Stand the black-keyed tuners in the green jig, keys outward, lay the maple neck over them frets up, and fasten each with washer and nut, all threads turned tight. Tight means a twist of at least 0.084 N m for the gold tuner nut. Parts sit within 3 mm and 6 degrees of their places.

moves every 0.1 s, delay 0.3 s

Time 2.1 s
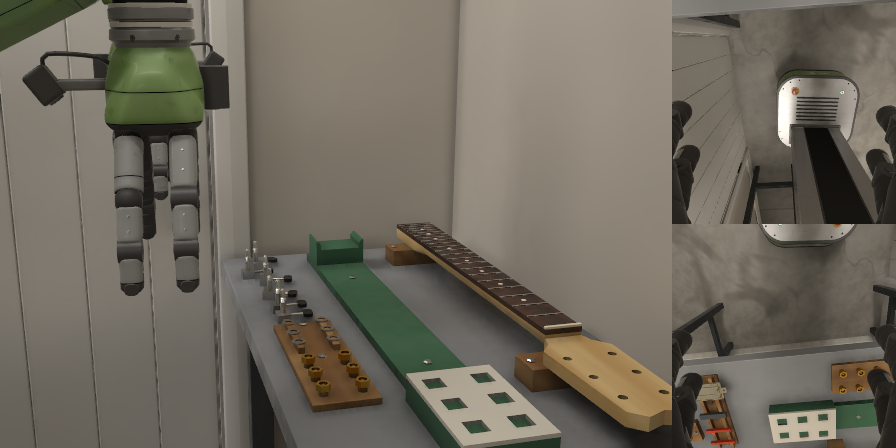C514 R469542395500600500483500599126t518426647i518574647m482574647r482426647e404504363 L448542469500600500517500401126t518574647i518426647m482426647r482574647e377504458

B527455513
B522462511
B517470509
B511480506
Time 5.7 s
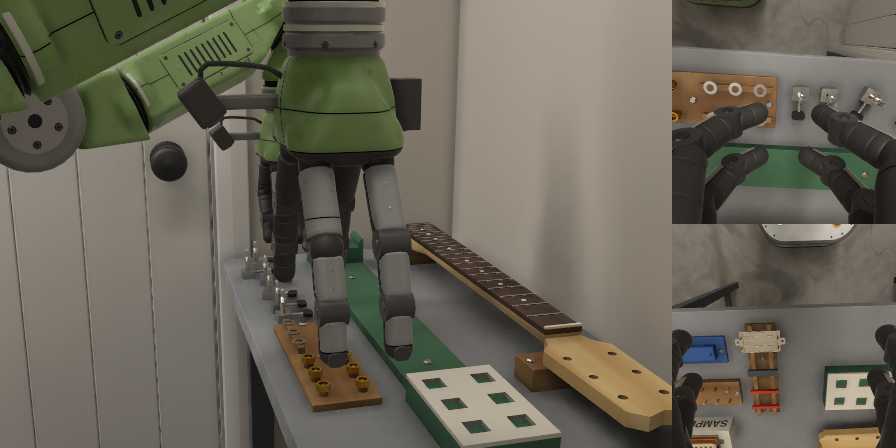C514 R499542370500600500476500597126t518426647i518574647m482574647r482426647e436504333 L485563482499600500463500593028t518525647i518481647m482481647r482519647e426522439

L499508502501495499500t500498501i500494502m500494502
hold
hold
L499499499500500500500t500499500
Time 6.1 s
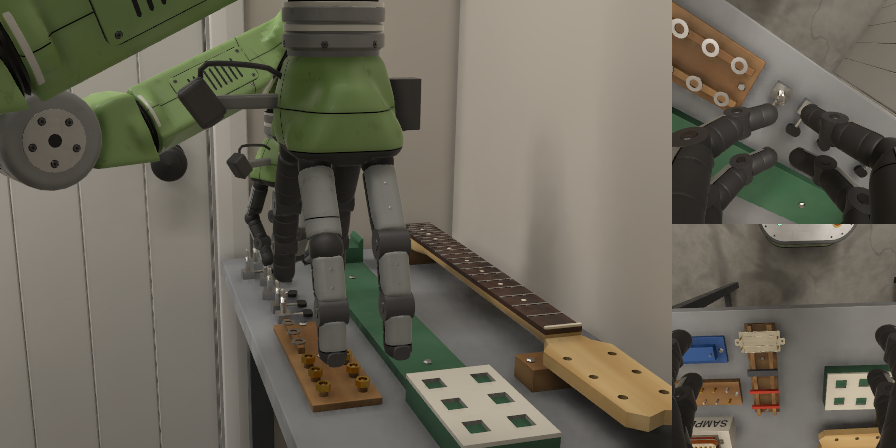C514 R499542370500600500476500597126t518426647i518574647m482574647r482426647e436504333 L485571489499600499427500569017t518519646i518486646m482486646r482514646e427527442

hold
L501504499500502500500
L503511498500506500500
L503517497500507500500
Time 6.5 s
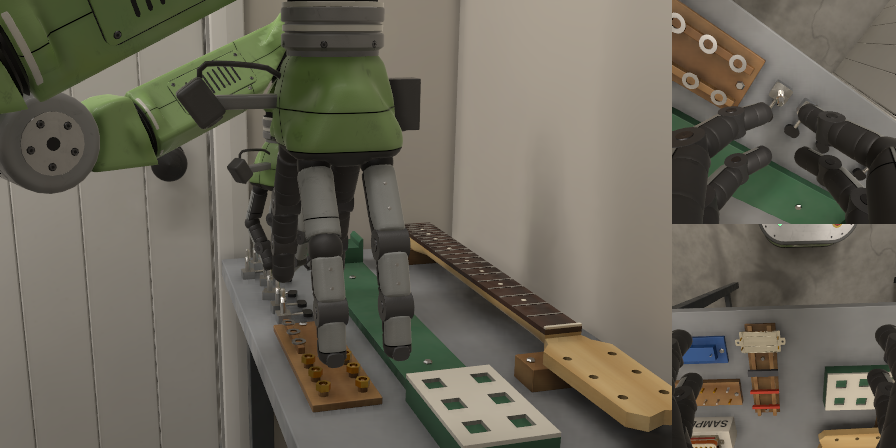C514 R499542370500600500476500597126t518426647i518574647m482574647r482426647e436504333 L484572489500600500426500568018t518517646i518483647m482483647r482516647e427527442

L501521498
L499519499
L499512500
L499506499
